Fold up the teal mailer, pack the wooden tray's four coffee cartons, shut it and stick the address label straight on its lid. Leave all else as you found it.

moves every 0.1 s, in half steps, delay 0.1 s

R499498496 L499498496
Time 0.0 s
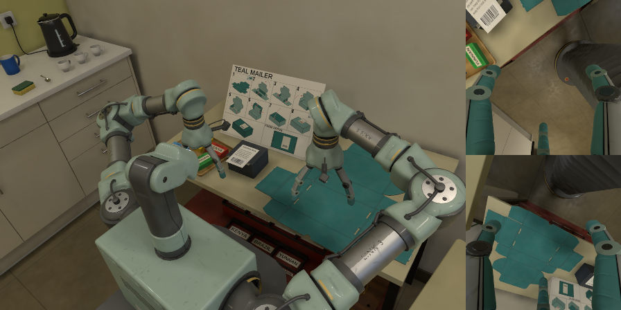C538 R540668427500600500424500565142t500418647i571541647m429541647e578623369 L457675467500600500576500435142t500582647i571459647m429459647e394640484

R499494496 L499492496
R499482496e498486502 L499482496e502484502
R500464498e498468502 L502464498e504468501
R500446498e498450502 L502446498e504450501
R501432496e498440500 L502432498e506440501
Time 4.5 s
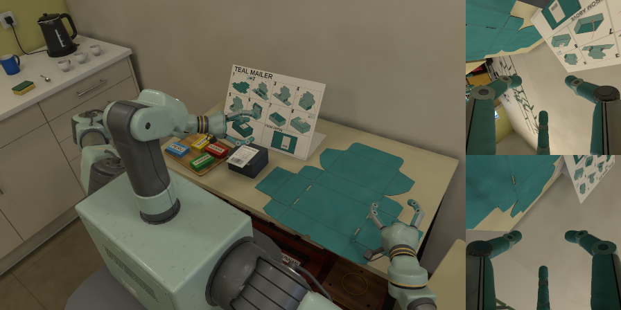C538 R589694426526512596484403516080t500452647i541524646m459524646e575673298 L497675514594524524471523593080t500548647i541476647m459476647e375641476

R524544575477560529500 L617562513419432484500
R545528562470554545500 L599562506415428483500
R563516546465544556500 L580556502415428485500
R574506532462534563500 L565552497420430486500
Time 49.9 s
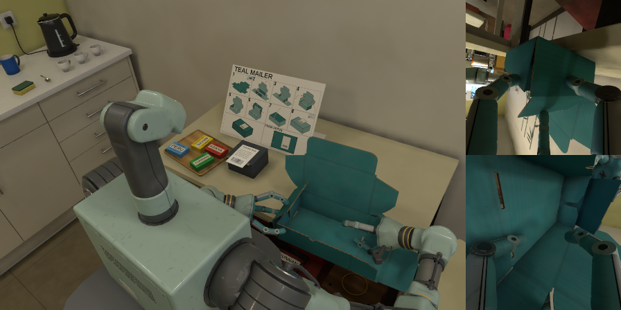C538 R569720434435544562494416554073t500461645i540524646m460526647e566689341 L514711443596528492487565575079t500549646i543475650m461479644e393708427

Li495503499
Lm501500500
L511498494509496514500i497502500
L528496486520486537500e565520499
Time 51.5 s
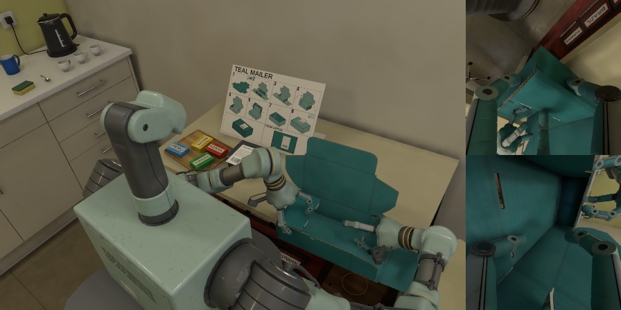C538 R569720434435544562494416554073t500461645i540524646m460526647e566689341 L523713441526596494443520579078t500549647i543477649m463479643e448688459

L516492527448482533500t500499499
L521492530482458510500
L521496530517444494500t500498499
L515500523538448488500
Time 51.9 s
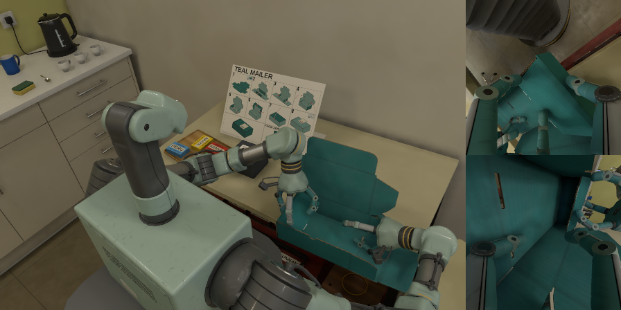C538 R569720434435544562495416554073t500462645i540524646m460526647e566689340 L525712444504594467431526568076t500549646i541477649m463478643e456678464

L509500514538464488500e488516492
L506500509525480493500
Lt500500501
L500502502t500501501
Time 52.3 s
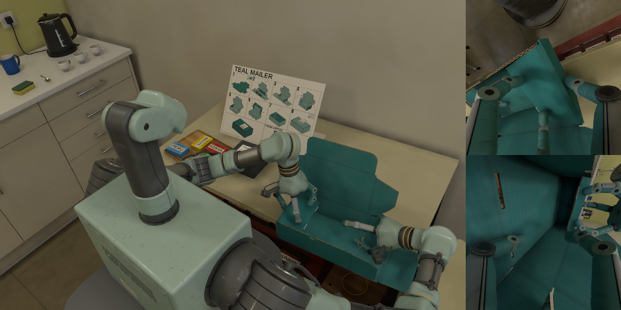C538 R569720434435544562494416554073t500462645i540524646m460526647e566689341 L528712448516598489418519553074t500548646i539478649m462479643e454680463

hold
hold
L496506503t500496500i494504498m502500504
L493512506500502502500t500488500i486508498m509504504
L489518508t500488500m510504502
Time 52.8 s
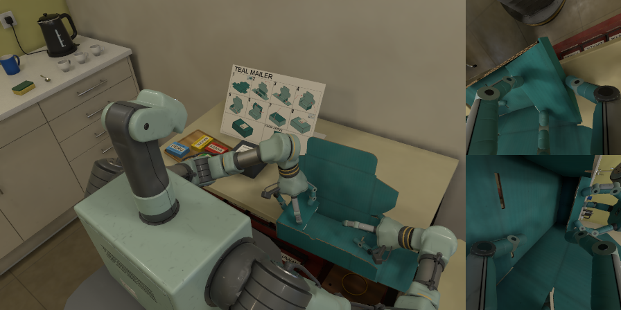C538 R569720434435544562495416554073t500462645i540524646m460526647e566689340 L528713448516598490417519553074t500548647i538478649m462479644e454680463

L488520511t500502500i492505499m510505501
L489522508502500502500i494505499m505503500
L489524508m505504500
L491522506503500504500t500493499i493506497m507505497
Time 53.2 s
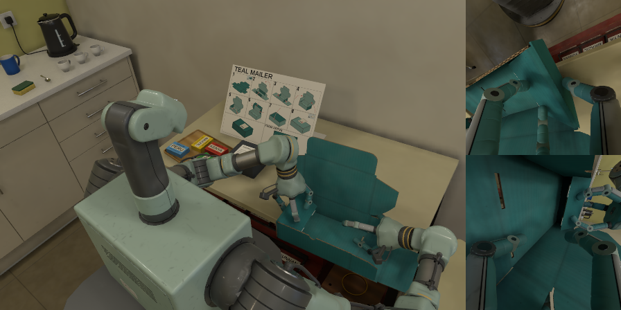C538 R569720434435544562495416554073t500462645i540524646m460526647e566689340 L526715449515598490418518554058t500544647i527483647m471482647e452681463

L491520506503500505500t500478495i478514489m522513490
L495520505503500505500t500467489i467520478m533520479
L495520503503500505500t500468487i467520476m533520477
L496518501503500505500t500476490i479514485m521514486
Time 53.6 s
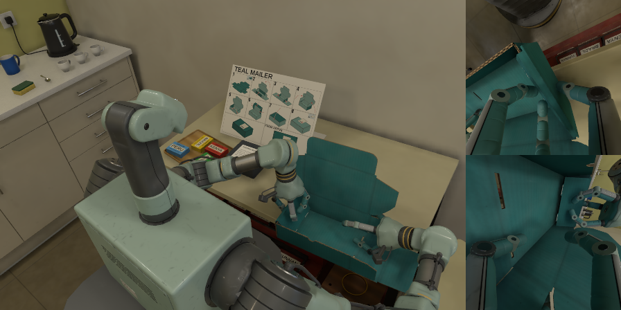C538 R569720434435544562495416554073t500462645i540524646m460526647e566689340 L524719450513599492417515554018t500528643i508493639m491493639e451683462

L500516500503500505500t500484495i487508495m512507495
L500520500503500505500t500490498i493505499m507504499
L500522500501500506500t500496499i498502501m501502501e507514486
L500520498501500504500t500500501i502501502m498500502
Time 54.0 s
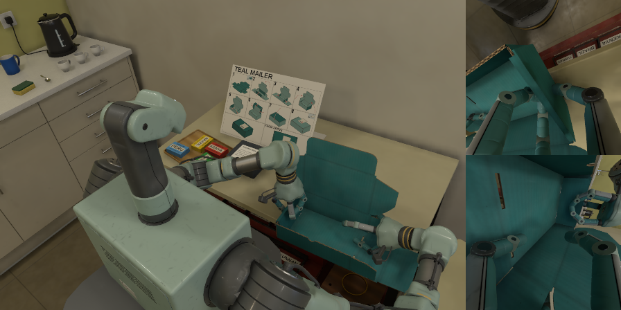C538 R569720434435544562494416554073t500462645i540524646m460525647e566689341 L524720451510599494417512554009t500523643i504495639m494495639e451682462

Lt500493498i493506495m507506495
L500508498t500482491i482513485m519512485
Lt500485493i486510489m514510489
Lt500488496i490508494m510508494
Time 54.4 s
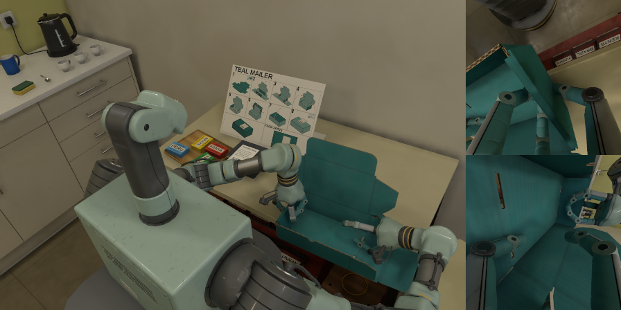C538 R569720434435544562494416554072t500462645i540524646m461525647e566689341 L524722451508600495416510554010t500523643i505495640m493495640e452684461

Lt500495499i496503499m504503499
Lt500496500i497503500m503502500
L500502498500500502500t500486494i487509491m513508491
L498500498t500476487i477515479m524514479
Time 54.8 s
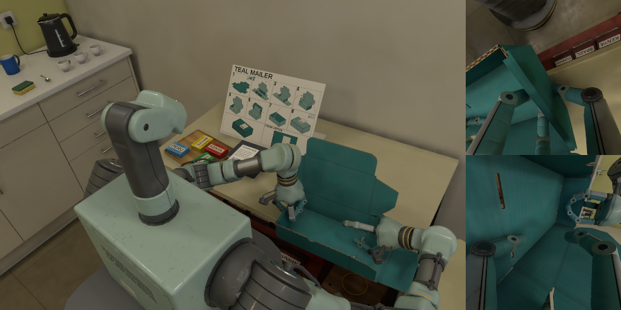C538 R569720434435544562494416554072t500462645i540524646m461525647e566689341 L523722451508600495416510554009t500522644i505496641m493495642e452684461

L498498500501500504500t500476487i476515478
L496494501503500504500t500476487i475515478m525514479
L496488501503502504500
L496486503503500505500t500478488m525513479
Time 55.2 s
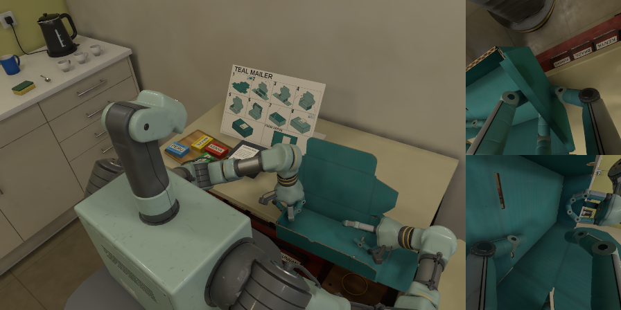C538 R569720434435544562494416554072t500462645i540524646m461525647e567689340 L523723451506600496416507554003t500518643i504498640m494498641e452683462

L495486503503500505500i475514478
L493488506503500505500m526514478
L493488506503500504500t500478487
L493488506i474516477m527515477
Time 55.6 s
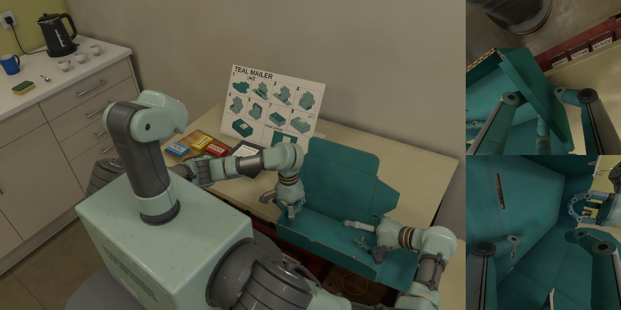C538 R569720434434543562495416554072t500462645i540524646m461525647e566689340 L522721452503600498416504555003t500516643i504496641m494496642e453680463

L493488506
L495488505t500479487i474517476m527516476
L495486505i473517475m528517475
L495486505t500479487
